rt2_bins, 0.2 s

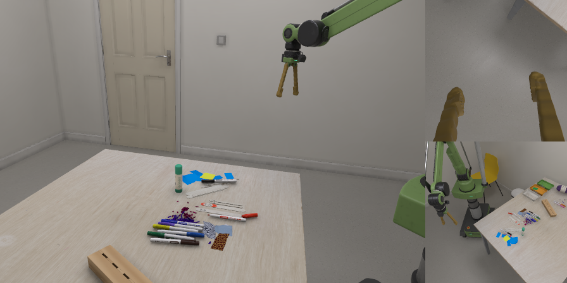R 727 72 1022, 0 0 -100, -2 100 0, 88. Camera -260 1085 1278, 79 -50 -34, -52 -85 3

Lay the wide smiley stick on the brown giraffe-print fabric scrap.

0 114 155 116 128 130 138 122
